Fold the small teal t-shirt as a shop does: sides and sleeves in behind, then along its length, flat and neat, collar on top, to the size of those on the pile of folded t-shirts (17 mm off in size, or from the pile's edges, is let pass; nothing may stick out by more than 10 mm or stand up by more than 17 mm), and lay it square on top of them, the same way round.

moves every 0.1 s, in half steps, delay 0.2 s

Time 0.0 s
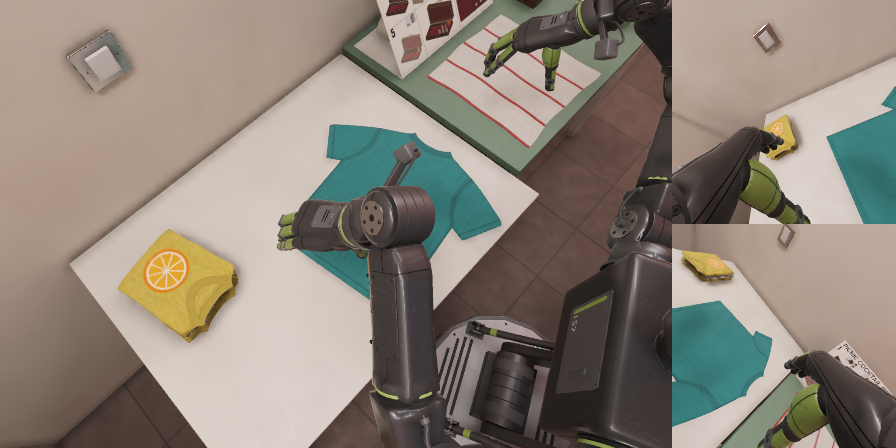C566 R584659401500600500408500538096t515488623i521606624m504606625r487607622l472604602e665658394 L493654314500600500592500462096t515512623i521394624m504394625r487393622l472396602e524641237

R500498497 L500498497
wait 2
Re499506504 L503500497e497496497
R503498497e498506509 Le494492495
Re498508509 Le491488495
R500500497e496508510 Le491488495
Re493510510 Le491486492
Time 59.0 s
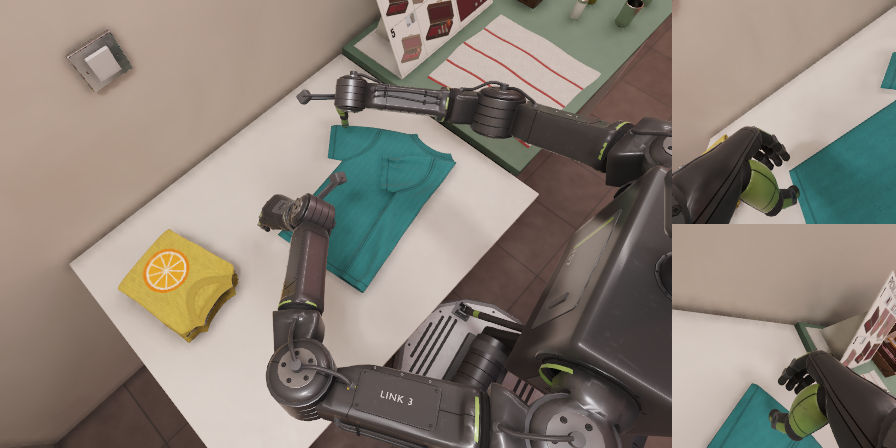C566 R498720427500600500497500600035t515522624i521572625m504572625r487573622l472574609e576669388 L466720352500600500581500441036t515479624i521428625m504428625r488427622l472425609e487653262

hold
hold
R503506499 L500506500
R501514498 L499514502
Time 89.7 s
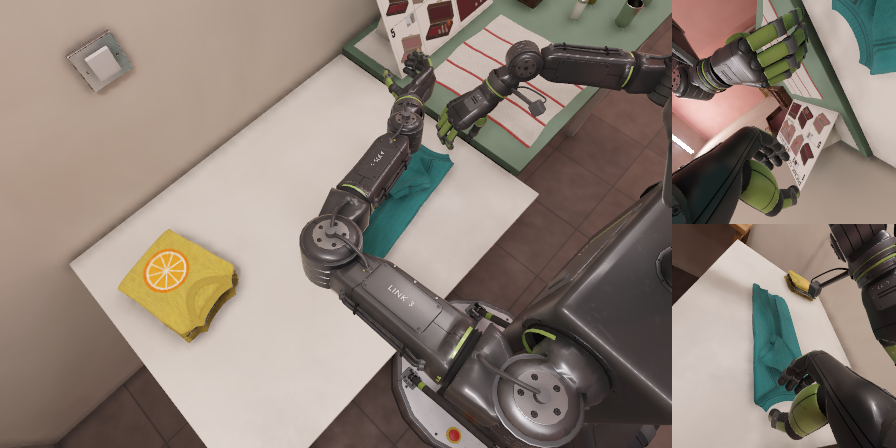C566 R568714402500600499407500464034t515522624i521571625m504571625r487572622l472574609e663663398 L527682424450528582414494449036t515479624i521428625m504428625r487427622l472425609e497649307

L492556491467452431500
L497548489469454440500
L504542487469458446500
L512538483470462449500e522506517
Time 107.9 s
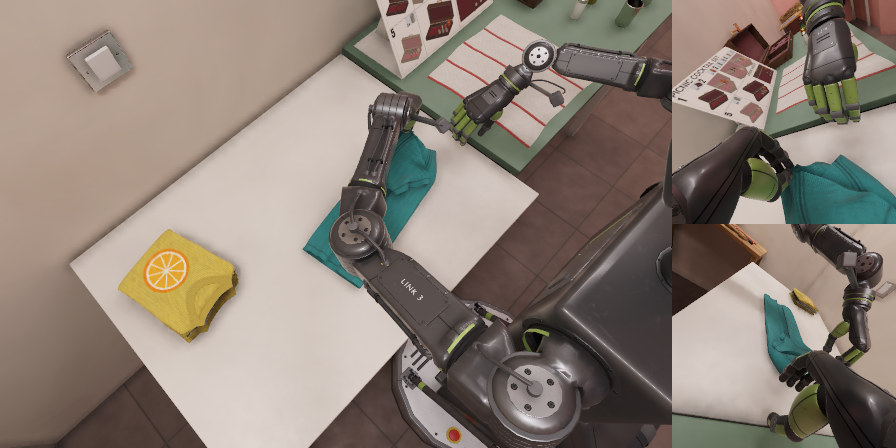C566 R579720410487599494412486454044t515519624i521577626m504578625r487578622l472580610e672664394 L536710411502600506464507407000t516455622i521442625m504443625r487446622l472444609e506659313

R507500498500506500500 L498482487504504499500
R508498496 L500484485503504499500
R506498495500502500500 L504486482503504497500
R506498495500504500500 L510486482
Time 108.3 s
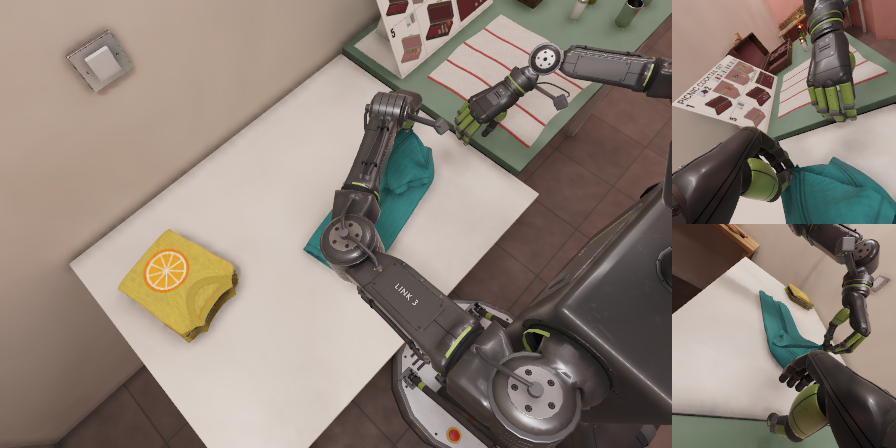C566 R581721410487599494410486459045t515517624i521577626m504577625r487578622l472580610e674663393 L536707409503600508461509408000t516455622i521442625m504443625r487446622l472444609e503658311

R506498495 L510488480503502499500
R503498497502502501500 L515488480503504499500
R503500497502504501500 L515490480503504499500
L514492481
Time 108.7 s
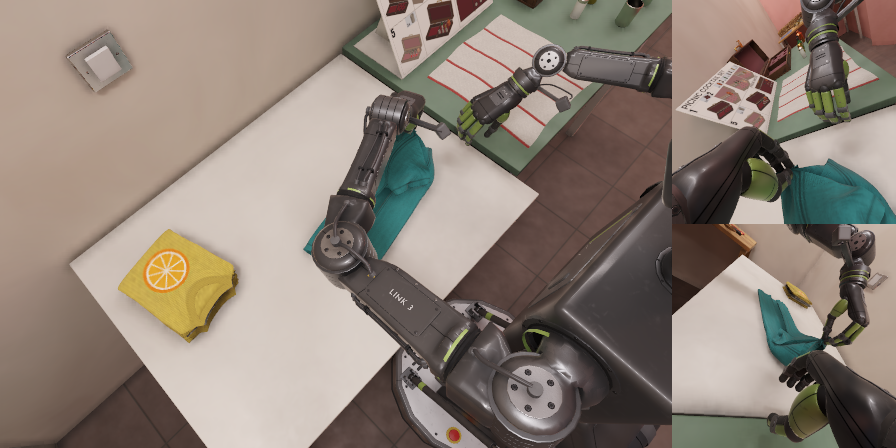C566 R582721410487599494409486461045t515517624i521577626m504577625r487578622l472580610e676662392 L538704405505599510459511410000t516455622i521442625m504443625r487446622l472444609e500658307

R503498497500502500500 L514494481503502499500
R501498496500502500500 L514496483503504499500
L513496485
R501498498500502500500 L512496487
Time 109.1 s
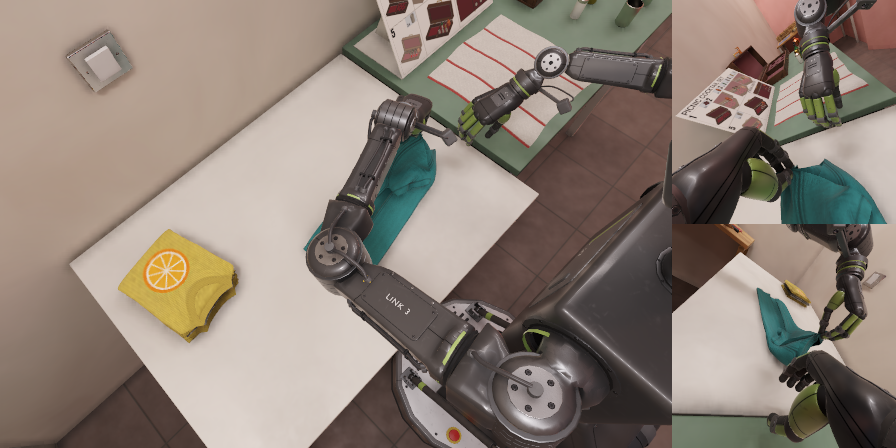C566 R583721410487599495408486463045t515517624i521577626m504577625r487578622l472580610e677661392 L541703402506599512457513411000t516455622i521442625m504443625r487446622l472444609e498659305

R501498498 L507498490
hold
hold
hold
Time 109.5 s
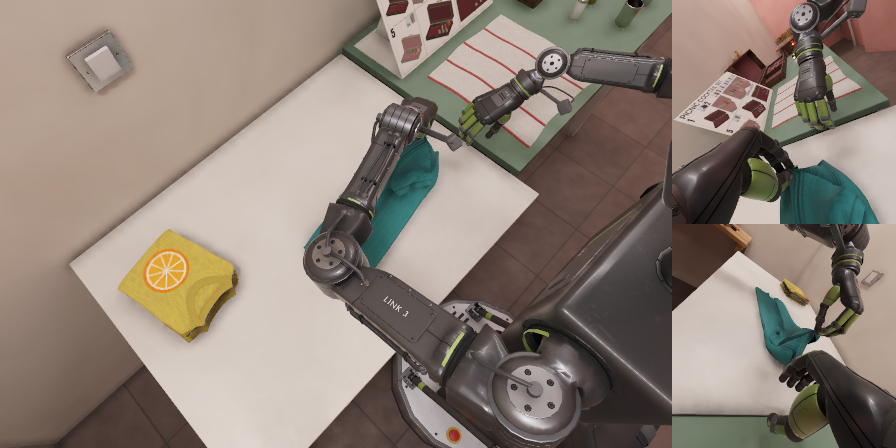C566 R583722410487599495408486464045t515517624i521577626m504577625r487578622l472580610e677661392 L543703400506599512456514411000t516455622i521442625m504443625r487446622l472444609e497659305

hold
hold
R499496496
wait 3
R494500498497496503500i500499500m500499500r500499500l500499500
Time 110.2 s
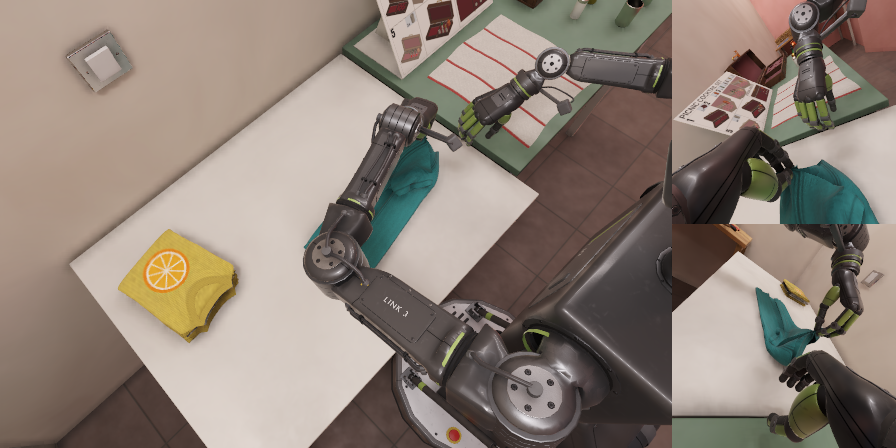C566 R583721410487599495408486464045t515517624i521577626m504577625r487578622l472580610e677661392 L543703400506599512456514411000t516455622i521442625m504443625r487446622l472444609e497659305

R489500501495494509500t500501500m501500500r500498500
R487502502492492512500t501506499i500497499m500499500l500499500
R485502502492490512500t500502500i500498500m500498500r500498500l500498500e479518506
R483502501491488514500t500505500i500497500
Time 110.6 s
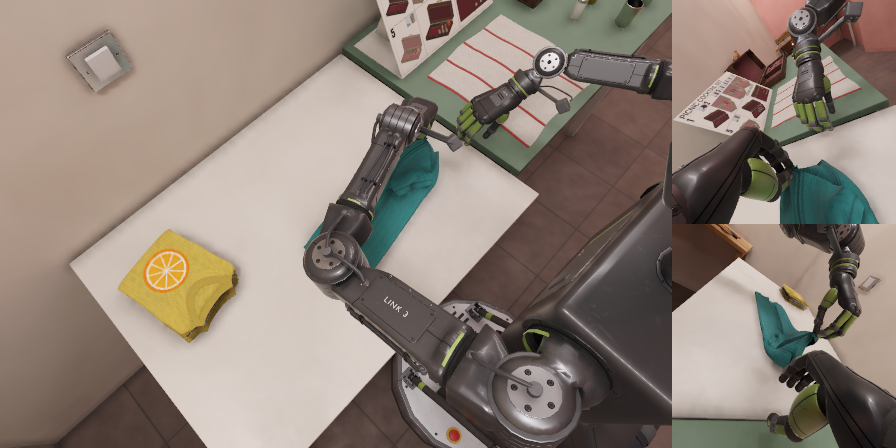C566 R581722410481598491410479461043t515518624i521576625m504577625r487576622l472579609e675664392 L543703400506599512456514411000t516455622i521442625m504443625r487446622l472444609e497659305

R480502504491486516500t500500501i500499500m500497500r500498500l500498500
R478504504488486519500t500505500i500498500m500499500
R478504504488486519500t500499500i499500500r500498500l500498500
R479504506488486519500i500499500m500498500
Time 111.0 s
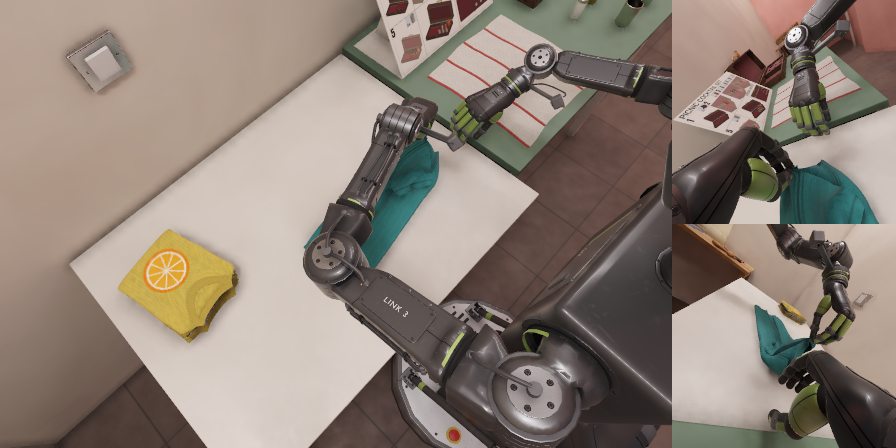C566 R577723411473595482417468455038t515521625i521573625m504574625r487575622l472577609e671668393 L543703400506599512456514411000t516455622i521442625m504443625r487446622l472444609e497659305

R477504505488486519500t500499500i500501500m500501500r500498500l500498500
R475506505488486519500t500506499i500498500m500499500
R478506504490486518500t500502500m500497500r500498500l501498500
R478506504490486518500t500505499i500497500m500498500
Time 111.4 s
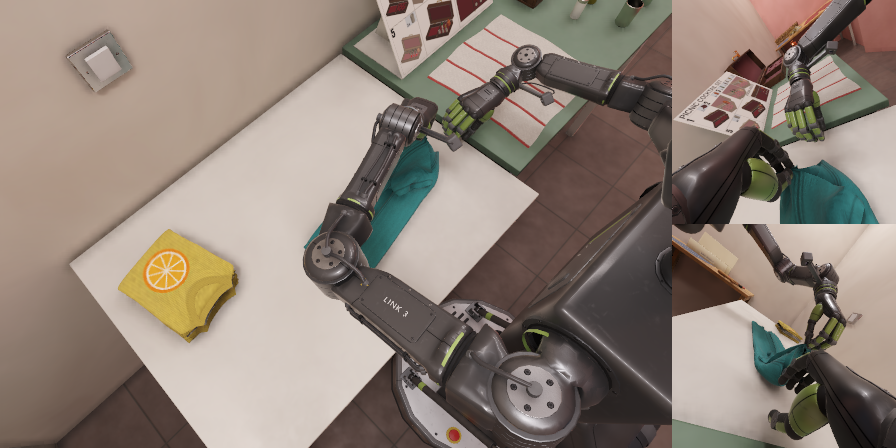C566 R571724412461586468430449451036t515522624i521573625m504574625r487572622l472575609e658677393 L543703400506599512456514411000t516455622i521442625m504443625r487446622l472444609e497659305

R480504504488486517500t500499500m500497500r500498500l500498500
R480504502491488516500t500504500i500498500m500499500r500499500
R483504501492490512500t500499500m500498500r500499500
R485504502493490510500t500504500i500498500m500499500
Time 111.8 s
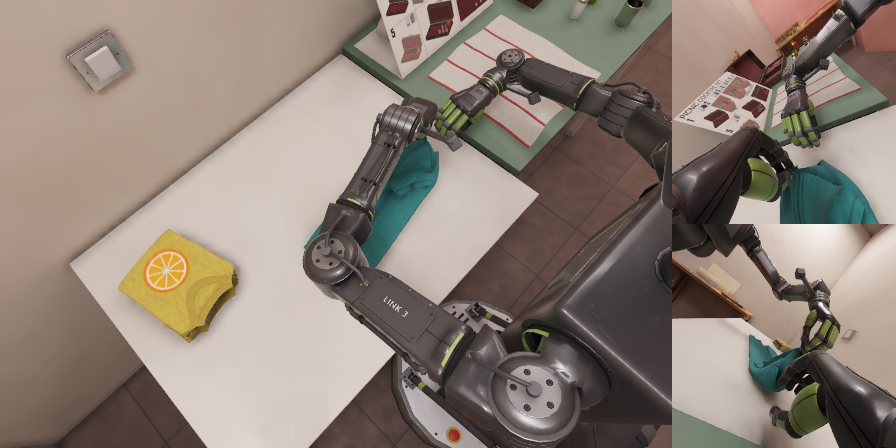C566 R566726413454578458441438449030t515525624i521570625m504571625r487571622l472573609e647681394 L543703400506599512456514411000t516455622i521442625m504443625r487446622l472444609e497659305

R487502500495492509500t500498500i501500500
R492498498498496506500i501500500
Ri500501500
hold
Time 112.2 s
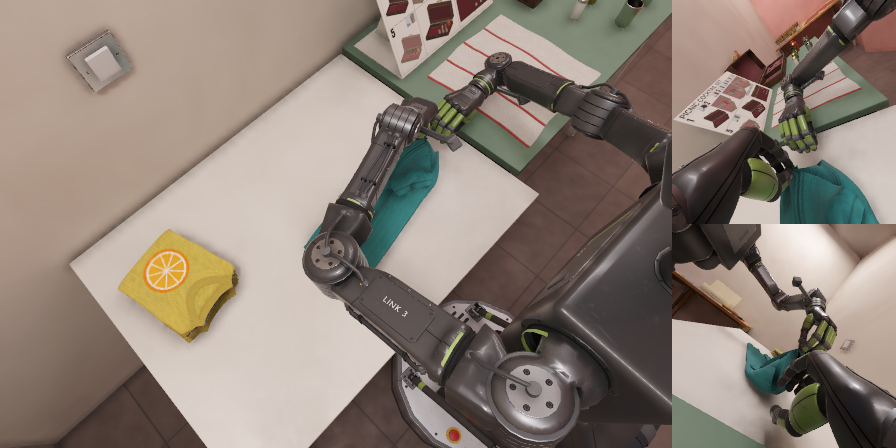C566 R563727413451572451450431449028t515526624i521569625m504570625r488570621l472572609e634682394 L543703400506599512456514411000t516455622i521442625m504443625r487446622l472444609e497659305

hold
R501498496
R499498496t500502500i500499500r500499500l500499500
R495500494504498501500t500506499i500497499m500499500
R494502492507498504500t500501500i500499500m500499500r500499500l501498500
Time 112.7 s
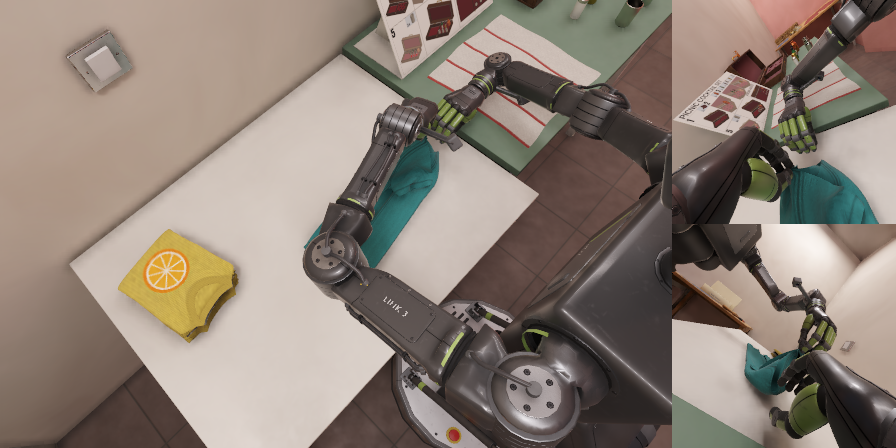C566 R563726413451572451450431448030t515525624i521570625m504570625r488570621l472572609e633682394 L543703400506599512456514411000t516455622i521442625m504443625r487446622l472444609e497659305

R493504489509498505500t500506499i500497500m500498500
R491506489511498506500t500499500i500501500m500501500r500499500
R489504488512498508500t501505499i500498500m500499500l500499500
R490504486512498508500t500498501i500500501r500498500l500498500
